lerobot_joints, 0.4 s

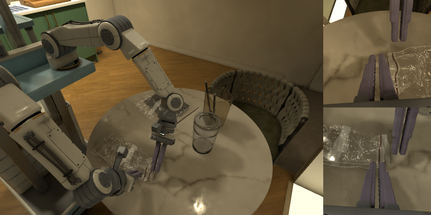R joints -5 71 66 51 58 53, 800 26 815, -10 66 -75, 99 14 0, 5. L joints 5 68 73 57 50 52, 838 81 810, 13 -63 -76, -98 -19 -2, 6. Torso joints 713. Camera 1072 -223 1411, -43 63 -64, 83 56 0
{"right_j1.pos": -5.4, "right_j2.pos": 70.9, "right_j3.pos": 66.3, "right_j4.pos": 51.2, "right_j5.pos": 58.3, "right_j6.pos": 53.2, "right_grip.pos": 6, "left_j1.pos": 5.4, "left_j2.pos": 68.3, "left_j3.pos": 73.3, "left_j4.pos": 56.9, "left_j5.pos": 49.8, "left_j6.pos": 52.3, "left_grip.pos": 8, "t1.pos": 713.3}

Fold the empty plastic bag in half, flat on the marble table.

{"right_j1.pos": -6.1, "right_j2.pos": 76.5, "right_j3.pos": 59.5, "right_j4.pos": 52.1, "right_j5.pos": 61.0, "right_j6.pos": 52.5, "right_grip.pos": 9, "left_j1.pos": 5.2, "left_j2.pos": 73.4, "left_j3.pos": 70.4, "left_j4.pos": 60.2, "left_j5.pos": 48.8, "left_j6.pos": 49.0, "left_grip.pos": 10, "t1.pos": 713.4}
